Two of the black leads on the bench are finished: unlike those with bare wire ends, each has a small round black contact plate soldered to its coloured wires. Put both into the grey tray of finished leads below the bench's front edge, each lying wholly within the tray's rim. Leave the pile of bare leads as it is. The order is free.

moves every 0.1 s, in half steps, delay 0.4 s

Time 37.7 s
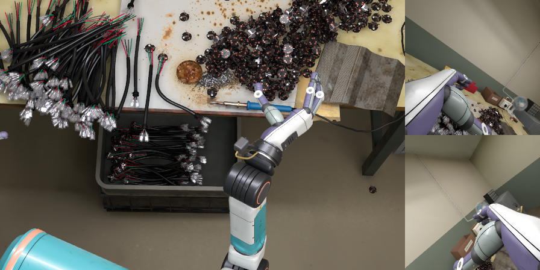C568 R545796399492506599596475509093t515490622i521603619m504605623r487605619l472601598e528877319 L400809390596516521518518403093t515510622i521397619m504395623r487394619l472399598e345865300

hold
Rm500499500
Ri498500500m500485501r500493502l500498501
Ri496500500m500461494r500464501l501481507
Ri495500500m501443477r501442485l504457503
Rm502450466r503440464l509440482
Rm502471471r504462462l509452467
Rm501489484r503485473
Rm501497494r501498490l502495487
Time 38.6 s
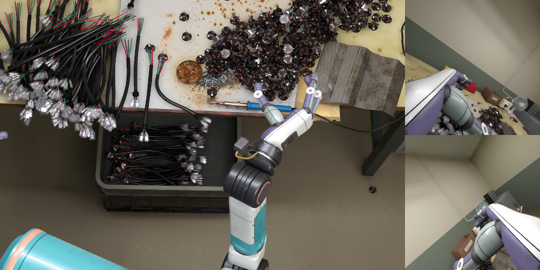C568 R545796399492506599596475509085t515490622i518603619m504577621r487582623l472590604e528877319 L400809390596516521518518403093t515510622i521397619m504395623r487394619l472399598e345865300

Rr500499495l502499494
R490510502494500501500t500504500i499497501r500499497l501499497
R473530507483500501500t500508500i499494502
R457546512475500502500t500510500i500491503r500499498
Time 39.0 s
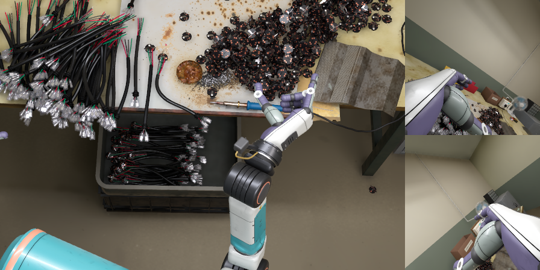C568 R545796399492506599596475509065t515490622i516603619m506537589r491532582l481533575e528877319 L400809390596516521518518403093t515510622i521397619m504395623r487394619l472399598e345865300

R448556516470502502500t500510499i500490502 L499498498
R444560518466502502500t500510496i500490497e474500516
R443562518465502504500t500511489i500490491e475498517
R444562516465502504500t500510487i500490486e469498520
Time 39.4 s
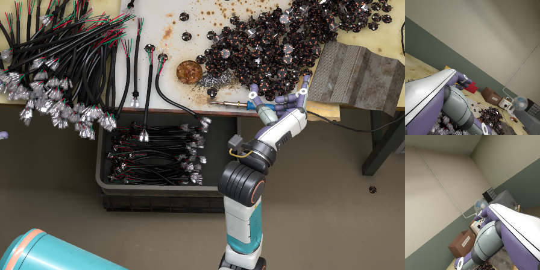C568 R541800400492515599596476511057t515496622i515599620m507537587r491532579l481532571e527877319 L400809390596516521518518403093t515510622i521397619m504395623r487394619l472399598e345865300

R442564516465500504500t501509489i501490487e466498521
R443564518466500506500t501509493i501490492
R443564518467500505500t502510495i502490497
R440564517467500505500t501510497i501491499
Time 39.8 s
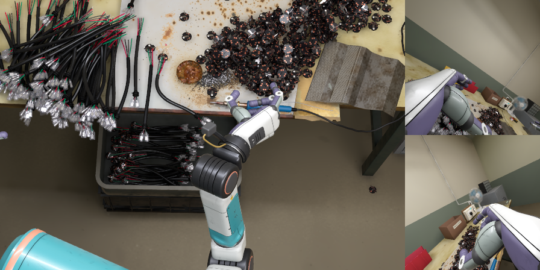C568 R529814403493538592597481515036t515510615i515585616m507537587r491531579l481532571e521877322 L400809390596516521518518403093t515510622i521397619m504395623r487394619l472399598e345865300

R440564517466502508500t501509498
R441562519468504512500t500503499i500495499e456492519
R443562518470504517500t500501500i500497500e454492515
R446558517475506522500t500501500e447494514
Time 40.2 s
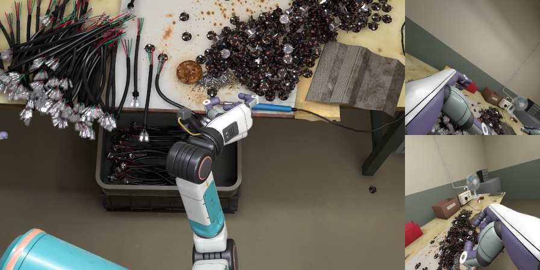C568 R517830407492560580598489518018t517522605i517572606m507537587r491531579l481532571e512877326 L400809390596516521518518403093t515510622i521397619m504395623r487394619l472399598e345865300

R450556515475508524500t500502500i500499500e446494510
R450556515477508523500t500501499i501496498m500499499r500500499l501500500e445492509
R450554515478508525500t501506497i502492496m500498496r500499496l501499497e436490504
R452554514479506527500t500501500i500499500m499500500r500500499l501500500e431488502
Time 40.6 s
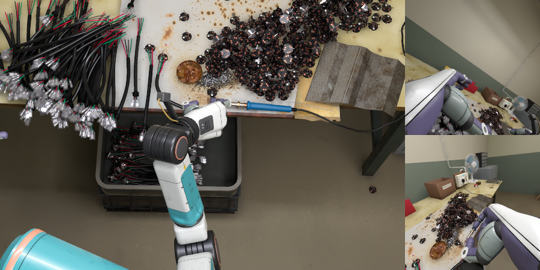C568 R502846411486576563599506515009t517527604i518566605m507537587r491531579l481532571e499875331 L400809390596516521518518403093t515510622i521397619m504395623r487394619l472399598e345865300

R452552514481506528500i499503502m500501501e437486501
R452552514483508527500m500501502l500501502e451488502
R452550514484506529500e467488504
R455548513487506530500i500501500e482492503
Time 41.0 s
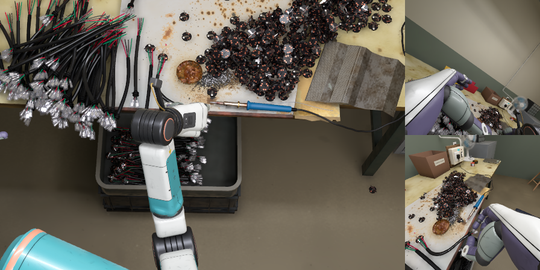C568 R492857413476582552597524508002t518531602i519561603m507535585r491531577l482532569e489874332 L400809390596516521518518403093t515510622i521397619m504395623r487394619l472399598e345865300

R457546512489506529500e497496503
R465540511491504524500e511500504
R475528508493502518500e515502504
R485516505496502511500e512502503
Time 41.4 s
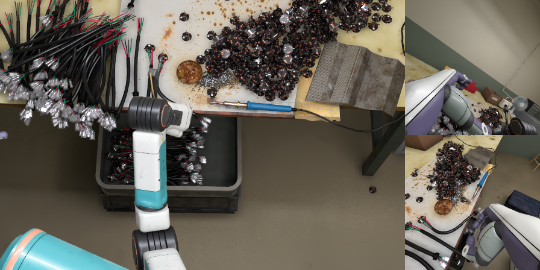C568 R480870417458580542588547498006t517530604i518565605m506536587r491531578l481532570e477871332 L400809390596516521518518403093t515510622i521397619m504395623r487394619l472399598e345865300

hold
R500500500501500502500
hold
hold
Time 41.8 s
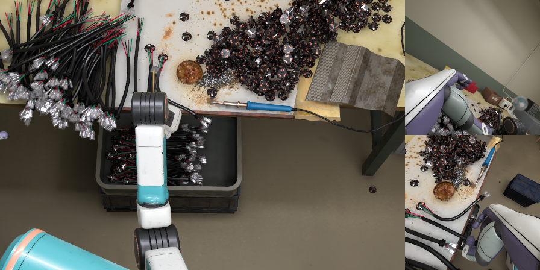C568 R474876418449577539581558493006t517530604i518566605m506536587r491531578l481532570e479871333 L400809390596516521518518403093t515510622i521397619m504395623r487394619l472399598e345865300

R493508499e506504498
R485524500e514510492
R483534501e522512490
R483534501e525510492
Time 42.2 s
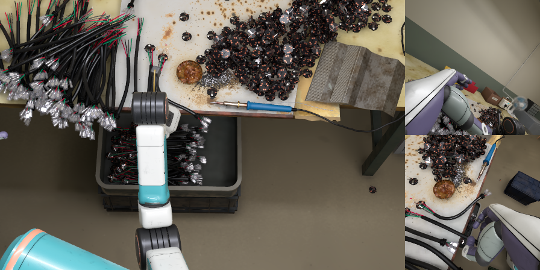C568 R473877419448576539580559492006t517530604i518566605m506536587r491531578l481532570e480871333 L400809390596516521518518403093t515510622i521397619m504395623r487394619l472399598e345865300

R487526499e522508495
R489518500e516506497
R494510501e510504498
hold
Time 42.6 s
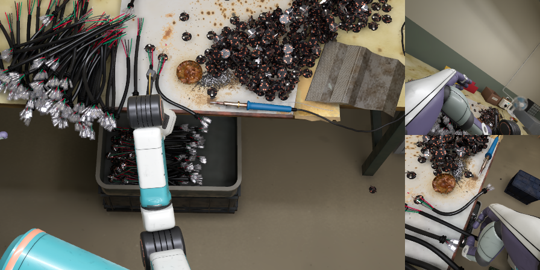C568 R470882419448576539580559492006t517530604i518566605m506536587r491531578l481532570e482872332 L400809390596516521518518403093t515510622i521397619m504395623r487394619l472399598e345865300

R499500498
Rt500502501i500498500
Rt500505500i500495499
hold
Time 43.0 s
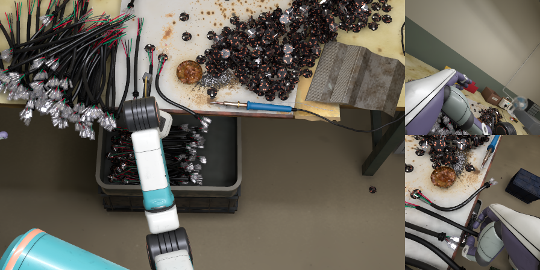C568 R468886419448576539580559492006t517530604i518566605m506536587r491531578l481532570e486874331 L400809390596516521518518403093t515510622i521397619m504395623r487394619l472399598e345865300

Ri501495499
Rt500502500i501495499
Ri501495499
Rt500502500i500496499
Rt500503500
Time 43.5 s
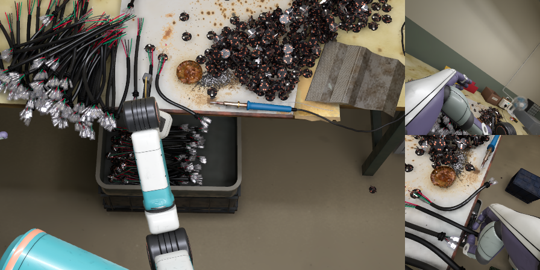C568 R468886419448576539580559492000t517534604i518561604m506536587r491531578l481532570e486874331 L400809390596516521518518403093t515510622i521397619m504395623r487394619l472399598e345865300

Rt500501499m500500499l501500500
Rt501503497i501496497m500499496r500499496l501500498
Rt501505496i501494496m500498496l502499496
Rm500498496r500499496
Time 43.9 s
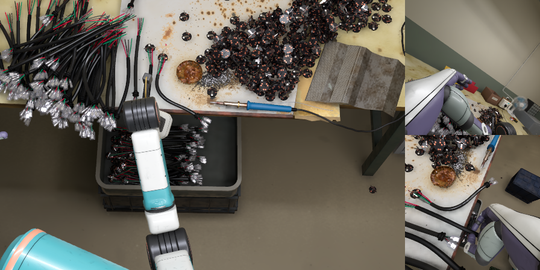C568 R468886419448576539580559492000t517536604i519557604m506536587r491531578l481532570e486874331 L400809390596516521518518403093t515510622i521397619m504395623r487394619l472399598e345865300

Rt500505498i501494497m500498496r500499496l502500496
Rm500498496r500499496l502500496
Ri501494497m500499496r500499496l501499496
Rm500499496r500499496l501499496
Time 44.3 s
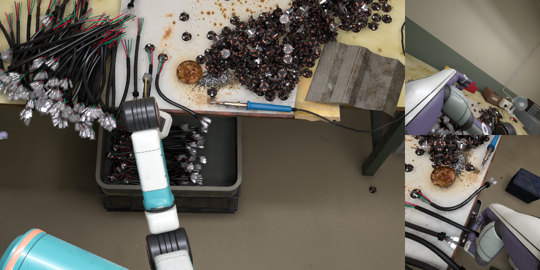C568 R468886419448576539580559492000t518537603i519556603m507535583r491531575l482532567e486874331 L400809390596516521518518403093t515510622i521397619m504395623r487394619l472399598e345865300

Rt501506497m500499496r500499496l500499496
R500494500t501506496m500499496r500499496
R500474500m500499496r500499496l500500498e513492514
R500452500502498499500m500499496r500500496l501501498e527486523
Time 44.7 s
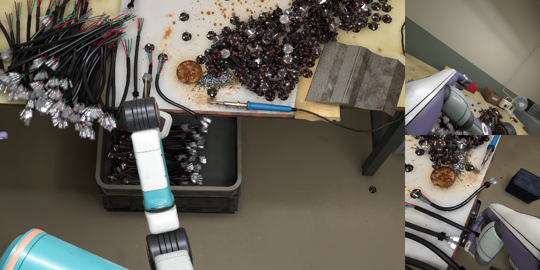C568 R468886419448576539580559492000t517538604i519555603m507533579r492529571l483531562e486874331 L400809390596516521518518403093t515510622i521397619m504395623r487394619l472399598e345865300

R502434499509492500500e544484527
R506426498516486502500t500504497i501495497m500500497r500500497e582482528
R513434490521480504500m500501498r500500497e602488515
R521452482525476507500t500503498i501496498m500501499r500501498l500500501e595500494
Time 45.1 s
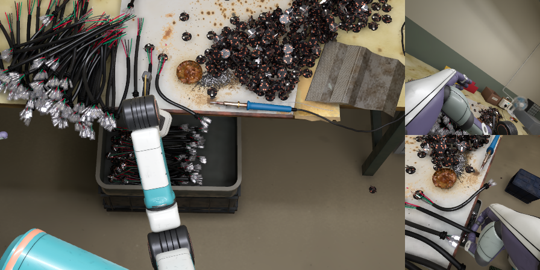C568 R468882419448576539580559493000t518538604i519555603m507532574r492528567l483530558e487873332 L400809390596516521518518403093t515510622i521397619m504395623r487394619l472399598e345865300

R526468474526472509500t500504497e576516469
R530480469524472511500i501495497e563528453
R535492470523474514500t500502498i500496498m500500501e557532440
R537500469524474516500i500497498m500500503r499500500l501500503
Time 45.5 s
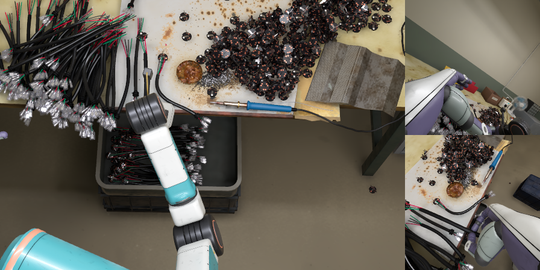C568 R470867417441568543579560513000t518538604i519555603m507532570r492528565l483531556e507870336 L400809390596516521518518403093t515510622i521397619m504395623r487394619l472399598e345865300

R538500466522474516500m500501504r500500501l501500504
R537500464519474518500m500501504r500500502
R541502463518474521500l500500504
R547504458517474519500
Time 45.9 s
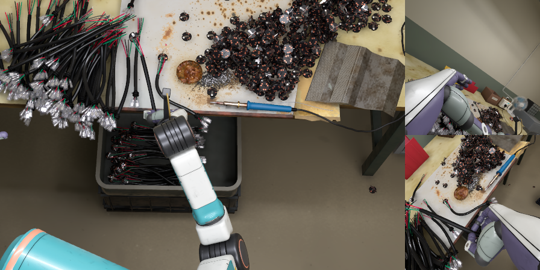C568 R476864411428556541570562536000t518538604i519556604m507532571r492529565l483531557e517875328 L400809390596516521518518403093t515510622i521397619m504395623r487394619l472399598e345865300

R560504448513474510500
R570506441512474497500
R575512441513474486500
R576518445515476478500
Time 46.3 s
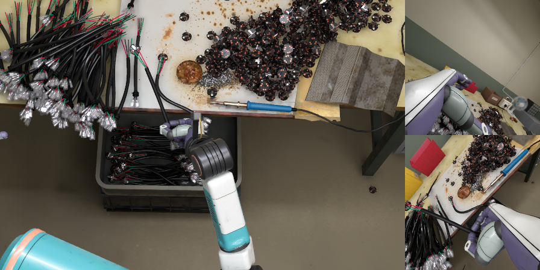C568 R484864403414540533551564557000t518538604i519556604m507533575r492529568l483531560e527880312 L400809390596516521518518403093t515510622i521397619m504395623r487394619l472399598e345865300

R574524455515478474500
R567528464514480472500
R561530474513484470500
R553530481512486473500
